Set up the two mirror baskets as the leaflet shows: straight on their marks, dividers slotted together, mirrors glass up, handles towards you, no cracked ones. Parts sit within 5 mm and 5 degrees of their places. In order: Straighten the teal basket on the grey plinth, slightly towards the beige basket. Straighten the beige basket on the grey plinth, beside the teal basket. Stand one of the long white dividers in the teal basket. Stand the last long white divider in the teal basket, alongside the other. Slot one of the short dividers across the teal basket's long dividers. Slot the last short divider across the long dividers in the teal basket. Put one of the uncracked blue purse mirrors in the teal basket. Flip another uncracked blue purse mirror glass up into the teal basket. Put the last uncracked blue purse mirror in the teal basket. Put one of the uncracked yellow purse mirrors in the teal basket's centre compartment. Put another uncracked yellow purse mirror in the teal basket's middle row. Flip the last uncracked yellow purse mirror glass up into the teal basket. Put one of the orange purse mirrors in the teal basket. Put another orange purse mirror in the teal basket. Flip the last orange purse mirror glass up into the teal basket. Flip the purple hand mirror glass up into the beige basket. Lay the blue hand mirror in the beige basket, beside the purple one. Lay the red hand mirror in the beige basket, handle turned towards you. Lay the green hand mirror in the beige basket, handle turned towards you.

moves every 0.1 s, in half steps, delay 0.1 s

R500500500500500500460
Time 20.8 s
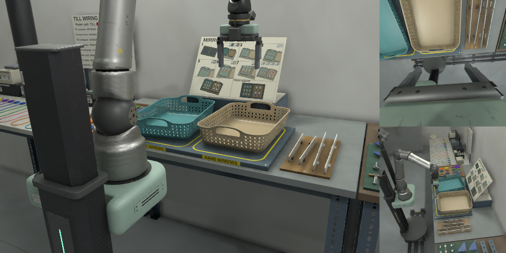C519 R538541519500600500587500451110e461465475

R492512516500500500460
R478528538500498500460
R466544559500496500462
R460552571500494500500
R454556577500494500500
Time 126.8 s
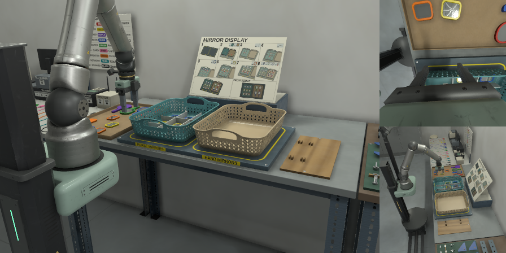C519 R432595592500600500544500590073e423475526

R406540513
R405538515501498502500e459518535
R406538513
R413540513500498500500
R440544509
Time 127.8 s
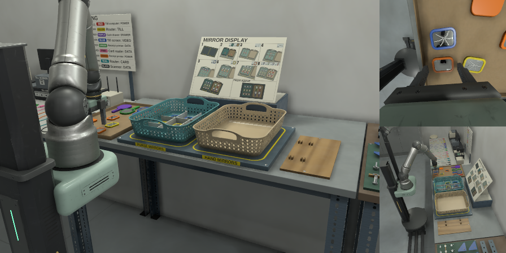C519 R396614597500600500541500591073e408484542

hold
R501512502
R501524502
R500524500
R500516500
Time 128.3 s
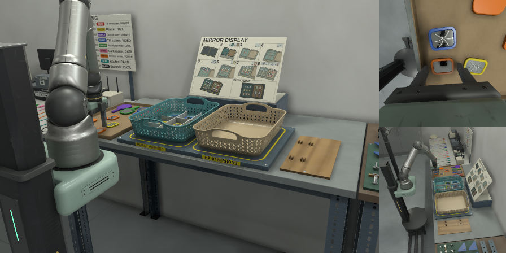C519 R397617597500600500541500591073e408486543

R500508500
hold
hold
hold
R500500500500502500483
hold
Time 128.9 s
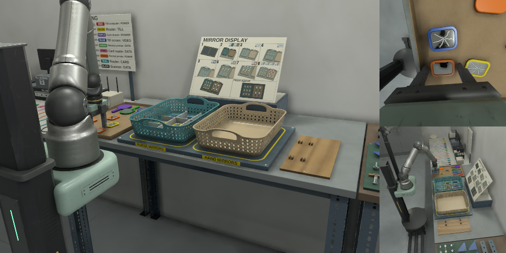C519 R397619597500600500541500591073e407487545

hold
hold
hold
R500500500500498500495
hold
hold
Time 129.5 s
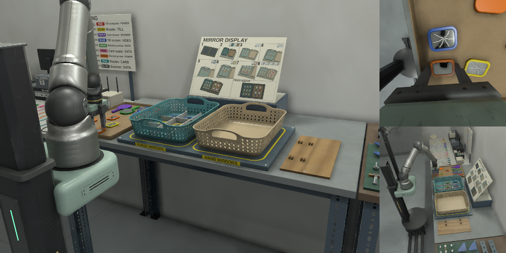C519 R397619597500600500541500591059e407487545

R506468498
R515438494500502500500
R543432481
R571444471498502501500
R587448467
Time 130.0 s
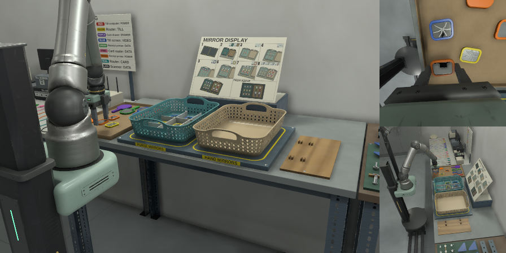C519 R403607594500600500542500591059e411481537

R589450466500502500500
R588452464500504500500
R588454464500504500500
R592464463
R595478461499502498500
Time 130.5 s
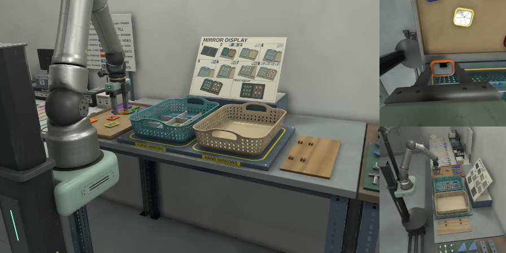C519 R431593583499600501544500590059e422471519

R598494461499504498500
R598506461500504500500
R598518461500504500500e529506499
R596524463
R592530463499502498500
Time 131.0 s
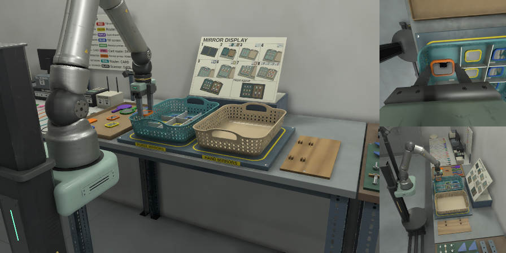C519 R458595572499600500547500588059e430471516

R586538465500504500500
R554548479
R521550492
R502532499
R500510500
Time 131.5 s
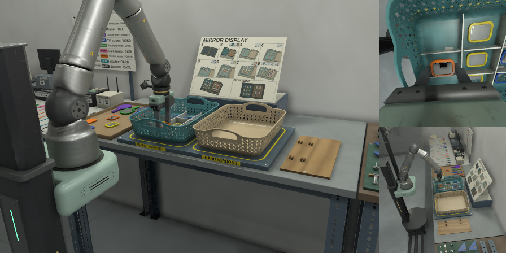C519 R471606567499600500549501587059e439476520

hold
hold
R500522500
R498542501
R498542501499500498500
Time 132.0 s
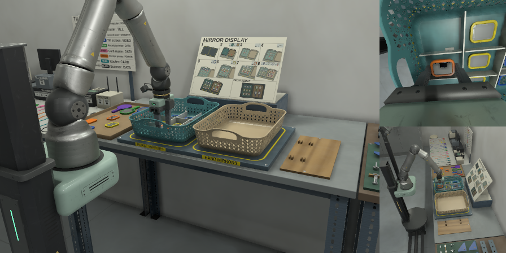C519 R471610567499600500549500587059e440477522

R499528498
hold
R500504500500500500510
R500502500500500500506
hold
